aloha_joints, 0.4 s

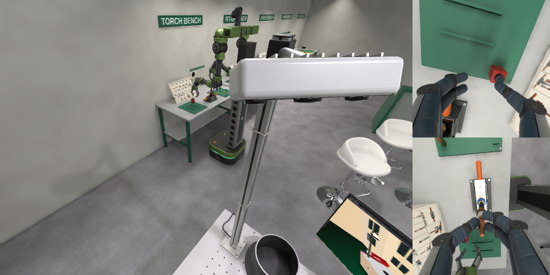R joints -22 -9 127 -14 -81 -161, 429 -108 1095, 0 0 -100, -100 -1 0, 6, tips 0 -12 146, 12 10 147, -12 12 147. L joints -11 -2 90 -15 -50 -156, 509 163 913, -1 -1 -100, 99 14 -1, 47, tips 0 32 146, 12 -32 146, -12 -31 146. Torso joints 824. Base. Camera -1060 1831 1866, 51 -63 -59, -77 -64 1
[-0.184, -0.037, 1.563, -0.262, -0.874, -2.717, 0.37, 0.000, 0.032, 0.146, 0.012, -0.032, 0.146, -0.012, -0.031, 0.146, -0.388, -0.157, 2.221, -0.244, -1.406, -2.812, 0.04, 0.000, -0.012, 0.146, 0.012, 0.010, 0.147, -0.012, 0.012, 0.147, 0.824, 0.000, 0.000, 0.000]

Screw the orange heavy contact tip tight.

[-0.184, -0.037, 1.563, -0.262, -0.874, -2.717, 0.37, 0.000, 0.032, 0.145, 0.012, -0.031, 0.146, -0.012, -0.031, 0.146, -0.506, -0.069, 2.135, -0.661, -1.747, -2.137, 0.00, 0.000, -0.001, 0.141, 0.012, 0.002, 0.143, -0.012, 0.003, 0.144, 0.824, 0.000, 0.000, 0.000]
